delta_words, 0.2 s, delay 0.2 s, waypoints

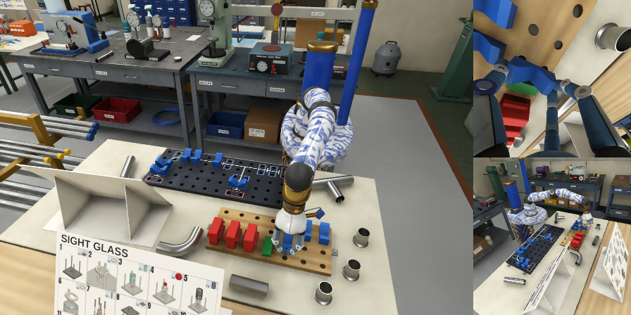R 141 739 527, -6 99 -16, -25 -17 -95, 48, tips 0 -80 146, 7 4 147, -7 4 146. Base. Camera 818, -1 60 80, 100 1 0

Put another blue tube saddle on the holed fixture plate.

R left 2 up 7 away 4 close 16t500517504i495488494m505488494 B500500500
